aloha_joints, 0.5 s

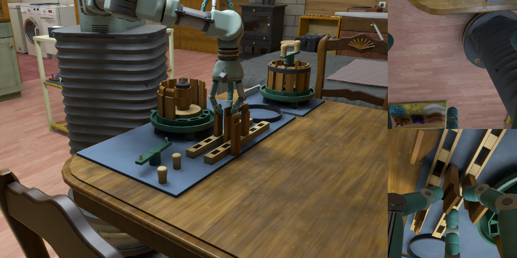R joints 94 54 -109 77 -111 88 28, 546 -428 831, 2 -1 -100, -84 53 -2, 28, tips 0 -22 146, 19 11 147, -19 11 147. L joints 119 44 -99 116 -103 111 -56, 413 197 1044, 0 0 -100, 0 -100 0, 142, tips 0 82 147, 71 -41 147, -71 -41 147. Torso joints 308. Base. Camera 664 -1477 1186, -19 91 -37, 98 20 -1
[2.073, 0.769, -1.733, 2.023, -1.796, 1.935, -0.970, 1.00, 0.000, 0.082, 0.147, 0.071, -0.041, 0.147, -0.071, -0.041, 0.147, 1.637, 0.944, -1.906, 1.338, -1.933, 1.536, 0.493, 0.20, 0.000, -0.022, 0.146, 0.019, 0.011, 0.147, -0.019, 0.011, 0.147, 0.308, 0.000, 0.000, 0.000]

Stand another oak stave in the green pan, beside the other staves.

[2.073, 0.769, -1.733, 2.023, -1.796, 1.935, -0.970, 1.00, 0.000, 0.082, 0.147, 0.071, -0.041, 0.147, -0.071, -0.041, 0.147, 1.637, 0.944, -1.906, 1.339, -1.934, 1.536, 0.493, 0.08, 0.000, -0.014, 0.147, 0.010, 0.006, 0.147, -0.012, 0.006, 0.147, 0.308, 0.000, 0.000, 0.000]
